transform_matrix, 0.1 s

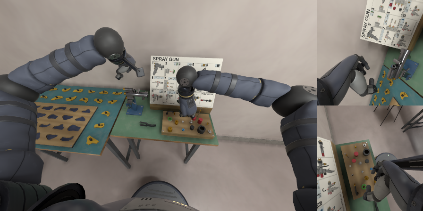R 502 -74 968, 46 26 -85, -61 -61 -51, 23, tips 16 21 107, 16 73 108, 6 43 74, -10 40 66, -22 39 60. L 549 226 1122, 17 49 -85, -94 33 0, 18, tips 17 -24 106, 17 -70 107, 6 -43 75, -10 -40 66, -22 -39 60. Base. Camera 129 10 1394, 67 8 -74, 12 -99 0
right matrix: 0.653 -0.605 0.456 0.502 -0.747 -0.613 0.256 -0.074 0.125 -0.507 -0.853 0.968; gripper: 0.023; thumb: 0.016 0.021 0.107; index: 0.016 0.073 0.108; middle: 0.006 0.043 0.074; ring: -0.010 0.040 0.066; little: -0.022 0.039 0.060
left matrix: -0.280 -0.944 0.175 0.549 -0.804 0.330 0.494 0.226 -0.524 -0.002 -0.852 1.122; gripper: 0.018; thumb: 0.017 -0.024 0.106; index: 0.017 -0.070 0.107; middle: 0.006 -0.043 0.075; ring: -0.010 -0.040 0.066; little: -0.022 -0.039 0.060
base: 0.000 0.000 0.000

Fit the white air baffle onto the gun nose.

right matrix: 0.464 -0.749 0.473 0.506 -0.878 -0.460 0.134 -0.060 0.117 -0.477 -0.871 0.958; gripper: 0.022; thumb: 0.016 0.020 0.107; ring: -0.010 0.040 0.067; little: -0.021 0.039 0.060
left matrix: -0.280 -0.944 0.175 0.548 -0.805 0.330 0.493 0.226 -0.523 -0.002 -0.852 1.122; gripper: 0.017; ring: -0.010 -0.040 0.067; little: -0.021 -0.039 0.060
